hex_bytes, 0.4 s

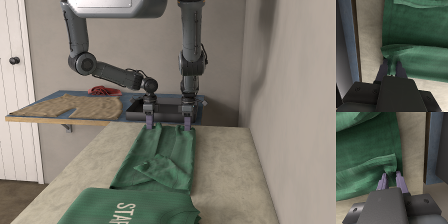R 101 529 1579, 1 100 0, 15 0 99, 25. L -87 529 1604, 0 100 0, -15 0 -99, 25. Base. Camera 546, 0 27 96, 100 0 0

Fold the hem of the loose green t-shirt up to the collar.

7F97C181180D7F97FFD7180A8418047ED809812D60800800800
